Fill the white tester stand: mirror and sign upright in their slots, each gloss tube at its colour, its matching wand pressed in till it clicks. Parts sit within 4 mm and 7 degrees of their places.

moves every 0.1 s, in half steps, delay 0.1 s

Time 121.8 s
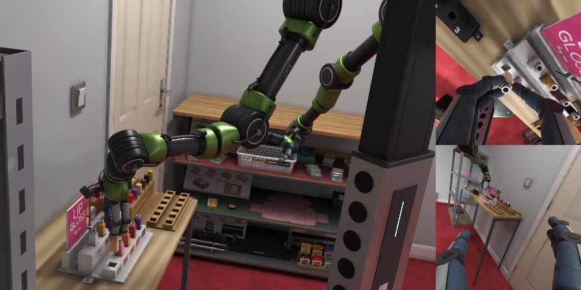C518 R571650712423499436443457570126t500425646i512574647m488574647e626573716 L454650515503600499443502582010t500514644i512486646m488488646e529587555

hold
L502504500498500502500t500489496i500512495m500508497
Lt500492497i500510496m500506498
hold
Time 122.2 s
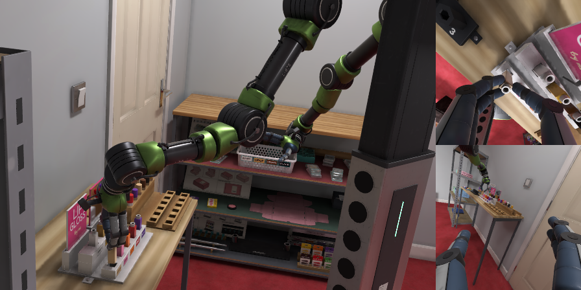C518 R571650712423499436443457570126t500425646i512574647m488574647e626573716 L454656514502600498443503582010t500514645i512486646m488488646e529586554

hold
hold
L504498501
L505496503
hold
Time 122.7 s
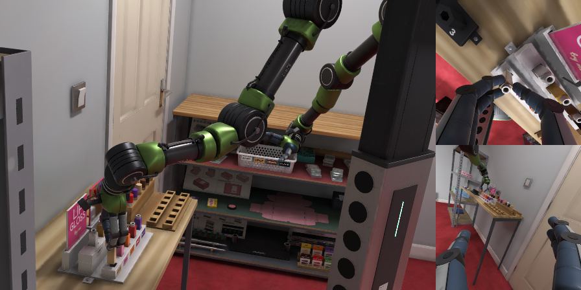C518 R571650712423499436443457570126t500425646i512574647m488574647e626573716 L454656513502600498443503582011t500515645i512486646m488488646e529586555

L504498501
hold
hold
hold
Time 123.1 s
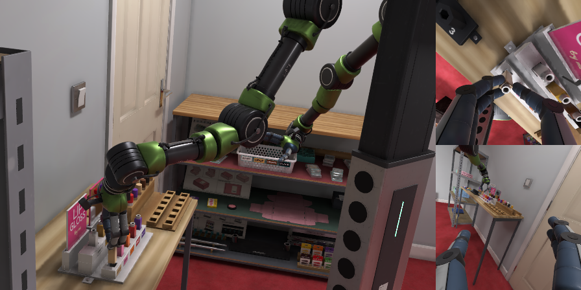C518 R571650712423499436443457570126t500425646i512574647m488574647e626573716 L454656514502600498443503582011t500515645i512486646m488488646e529586555

hold
L504500499503510504500
L506502499507518505500
L506504497507516505500
L504508497
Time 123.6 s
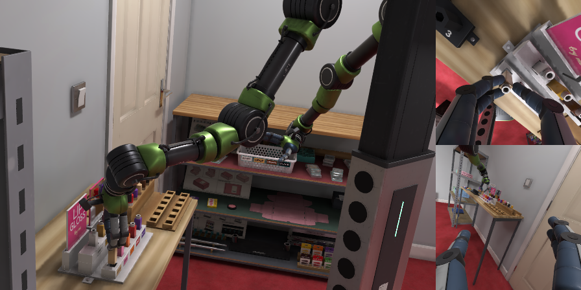C518 R571650712423499436443457570126t500425646i512574647m488574647e626573716 L454656514500600500449500586011t500515645i512486646m488488646e529586554

L502510498
L504512499
L504512499
L504512501
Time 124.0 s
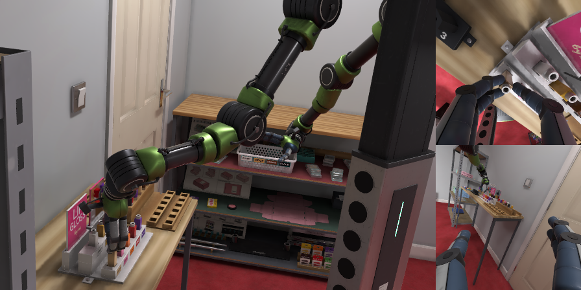C518 R571650712423499436443457570126t500425646i512574647m488574647e626573716 L454659514499600501450499587011t500515645i512486646m488488646e528585553

L502512500
L502512500
L502512500
L502510500
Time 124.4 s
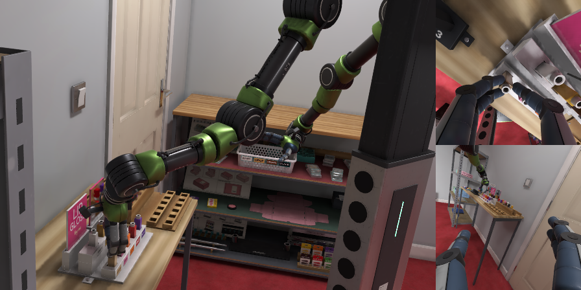C518 R571650712423499436443457570126t500425646i512574647m488574647e626573716 L455661514499600501450499587011t500515645i512486646m488488646e527584552

L502510500
L504510499
L504506499
hold
